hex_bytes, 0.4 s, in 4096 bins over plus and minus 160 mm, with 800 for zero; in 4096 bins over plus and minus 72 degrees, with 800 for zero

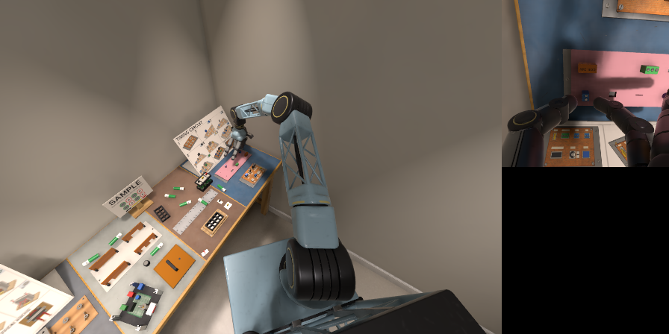R -76 868 902, -2 100 -4, -56 -5 -83, 24, tips 0 -25 176, 30 122 159, 0 22 178, -30 124 157. Base. Camera 924, 0 77 64, 100 0 0

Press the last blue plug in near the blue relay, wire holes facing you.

7F88018747FB7FC7E8D68800800800800800800800800800800800800800800800
